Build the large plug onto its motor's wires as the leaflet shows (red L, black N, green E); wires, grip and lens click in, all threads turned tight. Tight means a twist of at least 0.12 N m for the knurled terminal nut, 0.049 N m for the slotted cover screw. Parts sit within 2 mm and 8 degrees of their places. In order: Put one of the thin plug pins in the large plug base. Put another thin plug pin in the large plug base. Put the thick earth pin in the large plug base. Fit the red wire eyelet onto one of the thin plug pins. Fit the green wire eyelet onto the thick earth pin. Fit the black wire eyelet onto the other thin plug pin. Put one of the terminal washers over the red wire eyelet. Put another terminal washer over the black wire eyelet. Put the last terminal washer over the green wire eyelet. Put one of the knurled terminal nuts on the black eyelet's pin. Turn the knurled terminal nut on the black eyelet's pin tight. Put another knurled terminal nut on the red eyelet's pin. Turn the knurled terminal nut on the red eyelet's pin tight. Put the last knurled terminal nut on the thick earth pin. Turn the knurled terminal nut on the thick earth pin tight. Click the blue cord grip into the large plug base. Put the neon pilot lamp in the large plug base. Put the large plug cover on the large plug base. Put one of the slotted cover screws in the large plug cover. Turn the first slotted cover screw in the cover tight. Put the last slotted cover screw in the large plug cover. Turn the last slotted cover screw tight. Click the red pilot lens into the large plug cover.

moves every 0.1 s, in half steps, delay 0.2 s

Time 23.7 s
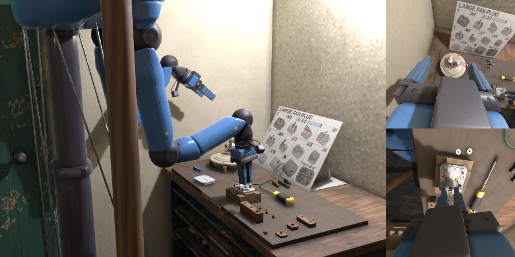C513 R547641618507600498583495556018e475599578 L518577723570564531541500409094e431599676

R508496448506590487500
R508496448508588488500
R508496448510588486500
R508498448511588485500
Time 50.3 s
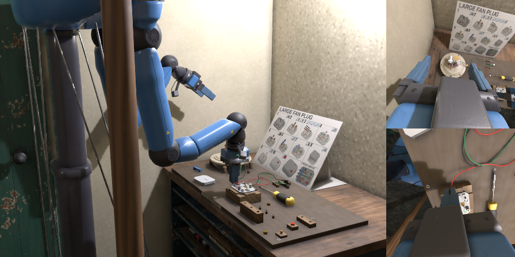C513 R537645635497600509592500538003e477598581 L518577723570564531541500409094e431599676

hold
hold
hold
hold
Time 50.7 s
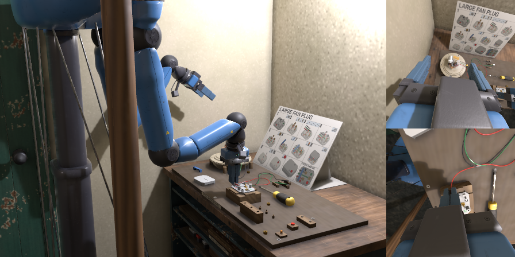C513 R537645635497600509592500538006e477598581 L518577723570564531541500409094e431599676

R500490500
R503484499
R506488494504498499500
R508494488507494498494
R509498486508494496500
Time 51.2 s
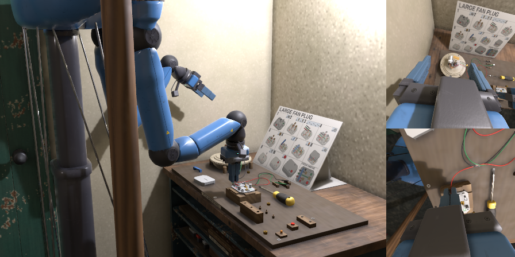C513 R537643635497599510592499538006e477598581 L518577723570564531541500409094e431599676

R508502488505496497500
R504506493
R503508499
R500512500
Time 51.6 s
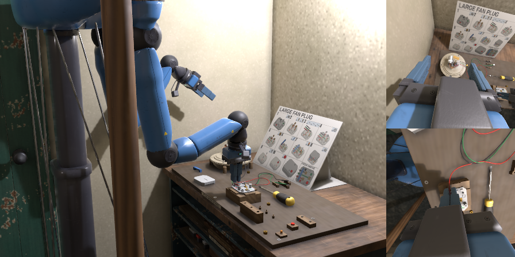C513 R539643632498599514591496542000e476599579 L518577723570564531541500409094e431599676

R500514500
R500514500
R500516500
R500518500
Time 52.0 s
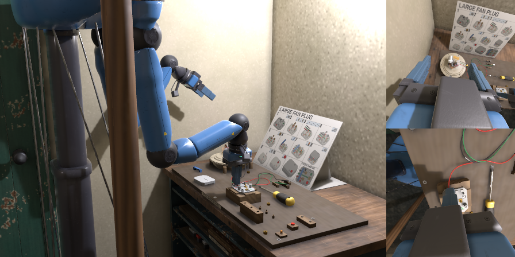C513 R539645632498599514591496542000e476599579 L518577723570564531541500409094e431599676

R500516500
R500506500
R500498500
R500498500502500501500
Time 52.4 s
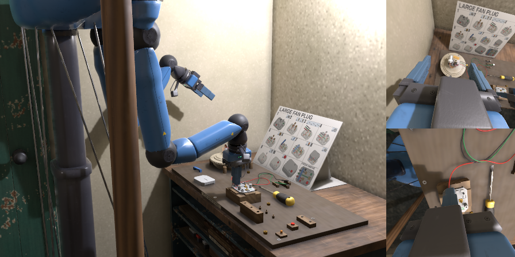C513 R539645632499599514591495541000e476599579 L517577723570564531541500409094e431599676

R500498500
hold
hold
R500488500
